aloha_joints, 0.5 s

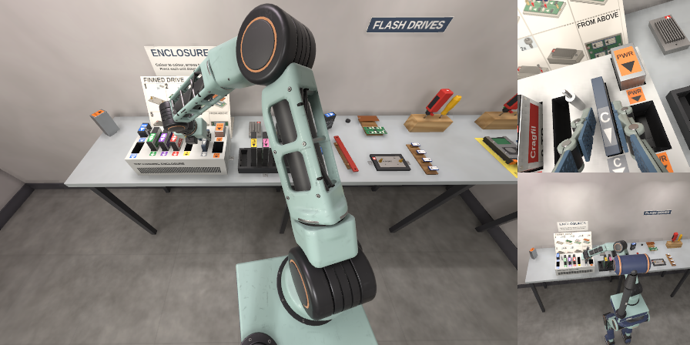R joints -6 43 38 98 -83 47 -78, 622 263 153, 59 -9 -80, -15 -99 0, 27. Torso joints 361. Base. Head -9 53. Camera -6 124 690, 60 -9 -79, -15 -99 0
[-0.113, 0.756, 0.665, 1.717, -1.452, 0.812, -1.364, 0.20, 0.361, 0.000, 0.000, 0.000, -0.154, 0.918]

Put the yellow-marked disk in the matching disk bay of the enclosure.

[0.096, 0.564, 0.744, 1.893, -1.343, 0.722, -1.493, 0.24, 0.362, 0.000, 0.000, 0.000, -0.154, 0.918]
